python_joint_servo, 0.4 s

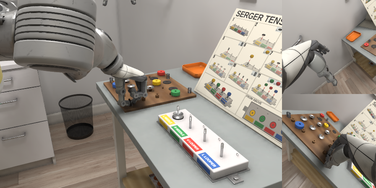R joints 88 69 -101 142 36 -59 89, 522 -130 839, 0 0 -100, 92 39 0, 1, tips 18 38 123, 19 63 124, 6 47 80, -11 43 72. L joints 62 77 -23 123 79 -98 55, 584 339 1087, 0 0 -100, -100 0 0, 104, tips 9 10 133, 25 -112 135, 6 -113 135, -11 -113 131. Torso joints 572. Base. Camera 381 -900 1222, 20 89 -41, 97 -24 -4
right.servo_j([1.529, 1.196, -1.771, 2.480, 0.637, -1.023, 1.553])
right.gripper.move(0.001)
right.move_thumb(0.018, 0.038, 0.123)
right.move_index(0.019, 0.063, 0.124)
right.move_middle(0.006, 0.047, 0.080)
right.move_ring(-0.011, 0.043, 0.072)
left.servo_j([1.082, 1.346, -0.406, 2.149, 1.370, -1.710, 0.958])
left.gripper.move(0.104)
left.move_thumb(0.009, 0.010, 0.133)
left.move_index(0.025, -0.112, 0.135)
left.move_middle(0.006, -0.113, 0.135)
left.move_ring(-0.011, -0.113, 0.131)
torso.move(0.572)
base.move(0.000, 0.000, 0.000)

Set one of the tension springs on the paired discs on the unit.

right.servo_j([1.538, 1.198, -1.767, 2.483, 0.650, -1.025, 1.551])
right.gripper.move(0.000)
right.move_thumb(0.018, 0.044, 0.120)
right.move_index(0.020, 0.057, 0.122)
right.move_middle(0.007, 0.047, 0.074)
right.move_ring(-0.011, 0.044, 0.066)
